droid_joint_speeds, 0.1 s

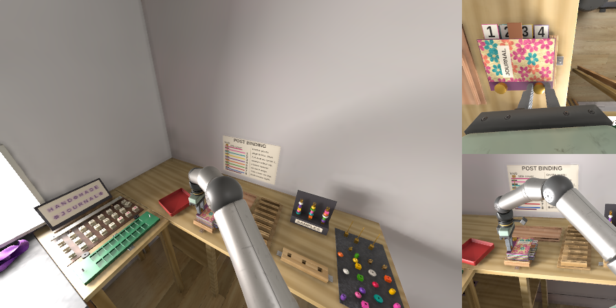R joints -22 52 -2 68 2 61 141, 651 226 82, 0 0 -100, -85 52 0, 23. Torso joints 475. Base. Camera 23 139 736, 88 -11 -46, -12 -99 0

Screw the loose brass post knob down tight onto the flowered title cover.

[0.29, -0.02, 0.47, 0.05, -0.34, -0.05, -1.93, 0.70, 0.000, 0.000, 0.000, 0.00]
